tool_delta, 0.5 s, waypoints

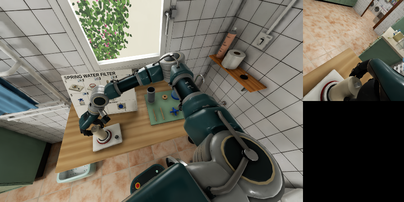R -293 518 199, 0 100 -1, -84 0 -54, 41, tips 15 18 124, 24 74 125, 6 74 126, -10 42 57, -22 41 51. Base. Head -31 53. Camera 658, 0 80 60, 100 0 0

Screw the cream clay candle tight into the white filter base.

R500499501500499578486t503517497i499491498m500491498r500500500l500500500 B500500500
